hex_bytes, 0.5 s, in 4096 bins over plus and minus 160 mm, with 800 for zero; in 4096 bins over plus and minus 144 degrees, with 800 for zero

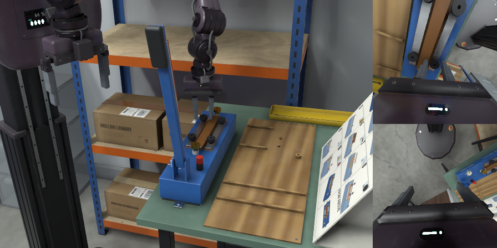R -232 352 843, 0 100 0, 72 0 69, 110. L 33 589 1188, 0 100 0, -100 0 5, 33. Base. Camera 676, -1 46 89, 100 3 0

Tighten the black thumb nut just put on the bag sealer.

8008008008008008000007FA8007FA8007FF46DB25800800800
